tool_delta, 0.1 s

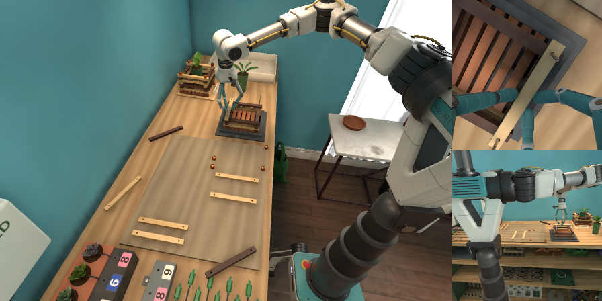R 31 641 905, 8 100 2, -98 8 17, 19, tips 0 -19 200, 11 9 198, -12 9 198. Base. Camera 721, 2 71 70, 100 -3 0

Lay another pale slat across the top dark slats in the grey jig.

R500499486500500501506t500497500i503502500m497502500 B500500500
